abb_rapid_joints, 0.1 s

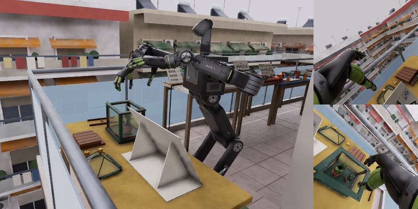R joints 107 30 -100 101 73 -65 58, 533 -50 300, 0 -3 -100, 95 32 -1, 64, tips 15 8 124, 24 86 125, 6 89 125, -10 40 66, -22 39 60. L joints 76 83 -56 111 83 -35 21, 534 332 441, 54 -31 -78, -78 16 -60, 96, tips 15 12 123, 21 -106 124, 4 -106 125, -13 -107 122, -28 -104 102. Torso joints 458. Base. Camera 765 1294 609, -30 -91 -29, -95 31 3
T_ROB_R: MoveAbsJ [106.8,30.1,-100.2,100.9,72.7,-64.9,58.2], vmax, fine, tool0;
T_ROB_R: g_MoveTo 64.4;
T_ROB_R: Set_thumb [15.1,8.2,124.2];
T_ROB_R: Set_index [23.7,86.2,125.4];
T_ROB_R: Set_middle [6.0,88.9,125.0];
T_ROB_R: Set_ring [-9.8,40.2,66.3];
T_ROB_R: Set_little [-21.7,39.3,59.5];
T_ROB_L: MoveAbsJ [75.9,83.0,-56.2,110.5,83.4,-35.1,21.1], vmax, fine, tool0;
T_ROB_L: g_MoveTo 96.0;
T_ROB_L: Set_thumb [15.0,12.0,123.1];
T_ROB_L: Set_index [21.1,-105.7,124.2];
T_ROB_L: Set_middle [4.0,-106.2,125.3];
T_ROB_L: Set_ring [-12.5,-106.9,121.5];
T_ROB_L: Set_little [-28.1,-104.4,102.2];
Set_torso [458.0];
Set_base [0.0,0.0,0.0];

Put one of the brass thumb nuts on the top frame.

T_ROB_R: MoveAbsJ [108.6,38.1,-98.5,100.6,83.2,-62.9,41.2], vmax, fine, tool0;
T_ROB_R: g_MoveTo 41.9;
T_ROB_R: Set_thumb [15.1,21.2,124.2];
T_ROB_R: Set_index [23.7,74.2,125.4];
T_ROB_R: Set_middle [6.0,76.9,125.0];
T_ROB_R: Set_little [-21.5,39.3,59.5];
T_ROB_L: MoveAbsJ [76.0,83.0,-56.1,110.3,83.6,-35.4,20.9], vmax, fine, tool0;
Set_torso [456.8];
